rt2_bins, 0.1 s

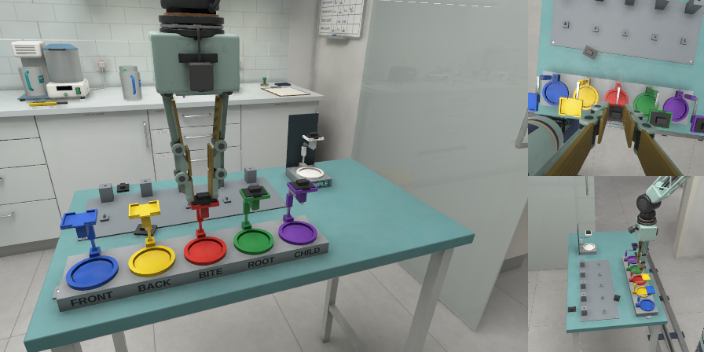R 365 -435 163, 1 0 -100, -1 -100 0, 29. Base. Camera -153 -353 411, 85 -33 -41, -35 -94 2

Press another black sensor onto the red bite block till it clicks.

0 128 128 130 128 128 128 203 128 128 128
